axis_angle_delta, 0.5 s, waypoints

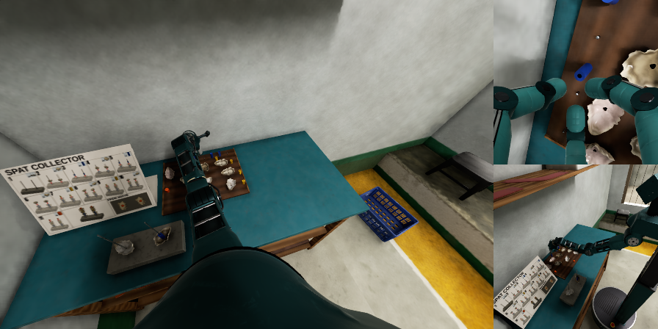R 739 215 94, 36 12 -93, -93 5 -35, 22, tips 0 -19 152, 16 10 152, -17 10 153. Base. Camera 107 -7 717, 64 -6 -77, -10 -100 0

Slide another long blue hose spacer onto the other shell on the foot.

position: 0.0 0.0 -0.6; gripper: 2.2; thumb: 0.0 0.1 0.0; index: 0.0 0.0 0.0; middle: 0.0 0.0 0.0
base: 0.0 0.0 0.0
